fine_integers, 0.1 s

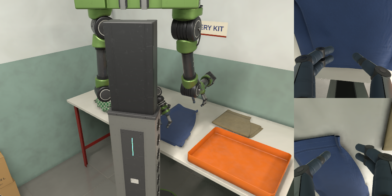R 543 -301 903, 0 0 -100, -47 -89 0, 56, tips 0 -37 145, 12 36 146, -12 36 146. L 234 -86 863, 0 0 -100, -41 -91 1, 42, tips 0 30 146, 12 -28 147, -12 -29 147. Base. Camera -1075 -331 1704, 87 24 -43, 25 -97 -2
54279,-30089,90339,30493,-7530,-12,5554,0,-3703,14533,1152,3566,14641,-1152,3555,14642,23408,-8585,86314,30683,-6499,-15,4159,0,3023,14559,1151,-2841,14667,-1151,-2851,14658,0,0,0

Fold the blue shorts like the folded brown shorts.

54277,-30085,90347,30496,-7531,-7,5588,0,-3650,14528,1151,3604,14645,-1152,3543,14640,25674,-4859,86158,30762,-6280,6,4124,0,2966,14602,1152,-2835,14658,-1151,-2847,14649,1,0,-1
